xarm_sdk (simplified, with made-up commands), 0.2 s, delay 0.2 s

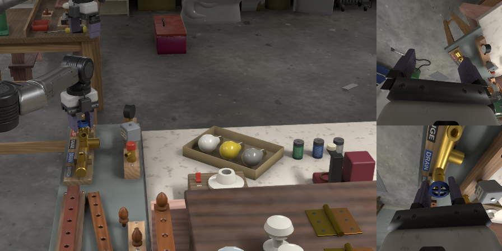R 443 -251 125, 0 0 -100, 88 47 0, 39. L 445 150 283, 0 -2 -100, 67 -74 2, 94. Base. Camera 588 -1935 927, 9 90 -44, 100 -10 0
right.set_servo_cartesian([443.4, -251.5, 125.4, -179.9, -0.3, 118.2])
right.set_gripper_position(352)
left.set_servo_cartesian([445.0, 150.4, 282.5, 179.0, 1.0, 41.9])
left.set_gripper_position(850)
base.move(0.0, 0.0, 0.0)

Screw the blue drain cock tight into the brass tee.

right.set_servo_cartesian([443.2, -252.3, 124.3, -179.9, -0.3, 66.6])
right.set_gripper_position(253)
left.set_servo_cartesian([444.9, 150.4, 282.7, 179.0, 1.0, 41.9])
